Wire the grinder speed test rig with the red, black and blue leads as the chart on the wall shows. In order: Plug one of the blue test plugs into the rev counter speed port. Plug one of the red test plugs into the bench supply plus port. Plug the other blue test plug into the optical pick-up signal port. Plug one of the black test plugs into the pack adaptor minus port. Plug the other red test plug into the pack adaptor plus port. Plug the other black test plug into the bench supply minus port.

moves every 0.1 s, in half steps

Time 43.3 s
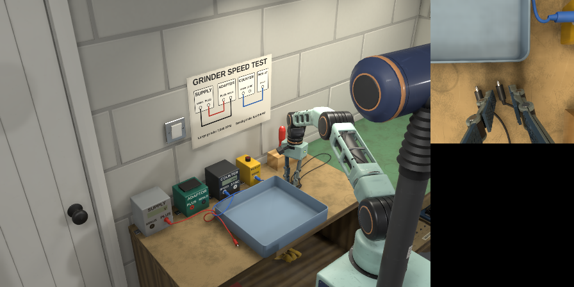C529 R569750625495600493423500563028e588647549

R500500500
hold
R500500500500500500472
R500500500
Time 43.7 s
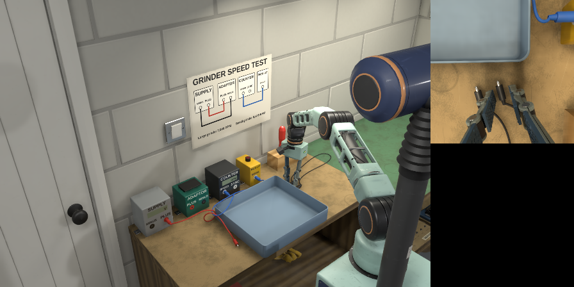C529 R569750625495600494423500563027e588647549

hold
hold
hold
hold
R500498500
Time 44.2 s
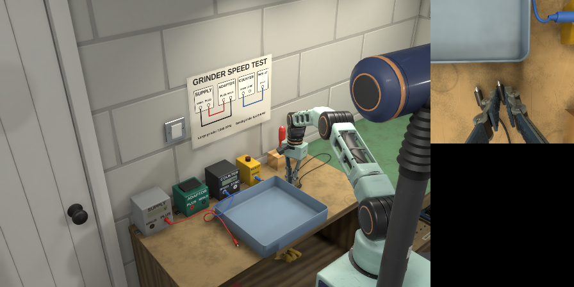C529 R569750625495600494423500563012e588647549

R500484500
R498464498500504500500
R491430493500514500500
R478406483500526500500
